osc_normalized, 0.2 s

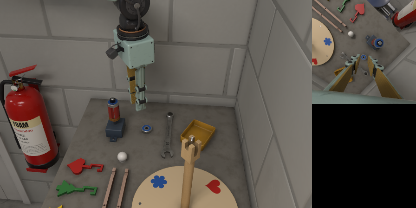R 778 398 152, 2 1 -100, -54 84 0, 33. Base. Camera 924 -375 756, -9 78 -62, 99 11 0

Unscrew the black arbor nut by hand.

[-0.170, 0.005, 0.108, 0.000, -0.002, -0.403, 0.63, 0.000, 0.000, 0.000]
